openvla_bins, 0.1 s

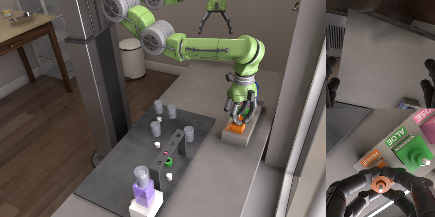R 263 33 954, 6 80 59, 92 -28 28, 0, tips 19 -7 146, 18 8 145, -18 9 146, -18 -8 146. L 255 -380 1342, 3 89 45, 98 5 -18, 126, tips 18 74 147, 18 -74 147, -18 -74 147, -18 74 147. Base. Camera 1453, -6 -80 -59

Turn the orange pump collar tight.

128 128 128 131 165 155 0 129 127 129 128 128 128 128 128 128 128 127 128 128 128 128 128 128 128 255 128 128 128 128 128 128 128 128 128 128 128 128 128 128 128
